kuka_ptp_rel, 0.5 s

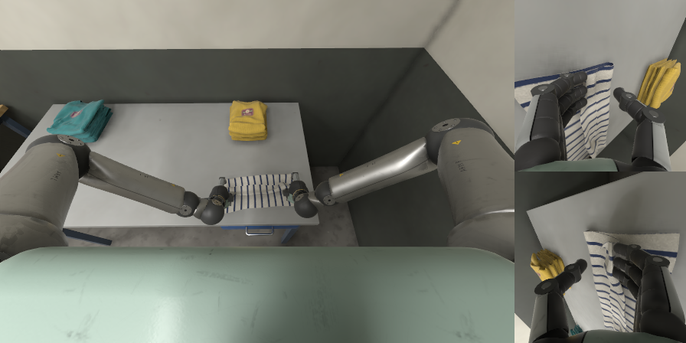R joints 74 32 -138 113 -3 -69 -48, 472 -154 854, 67 0 -74, -74 0 -67, 39, tips 0 -29 145, 23 28 147, 0 28 147, -23 28 147. L joints 67 35 -133 114 7 -72 -62, 450 141 853, 66 1 -75, 75 0 66, 39, tips 0 30 145, 23 -28 147, 0 -28 147, -23 -28 147. Torso joints 874. Base. Head 0 60. Camera 122 0 1584, 49 0 -87, 0 -100 0

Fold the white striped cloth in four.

R: PTP_REL {A1 -6.67, A2 6.77, A3 14.79, A4 2.94, A5 -17.36, A6 2.09, A7 2.53}
R: GRIP(37.4)
R: SET_middle({middle_x 0.0, middle_y -1.1, middle_z 0.1})
R: SET_ring({ring_x 0.0, ring_y -1.1, ring_z 0.1})
L: PTP_REL {A1 -13.51, A2 8.31, A3 22.71, A4 3.18, A5 -18.47, A6 0.82, A7 -1.85}
L: GRIP(38.2)
L: SET_index({index_x 0.0, index_y 1.8, index_z 0.1})
L: SET_middle({middle_x 0.0, middle_y 0.9, middle_z 0.1})
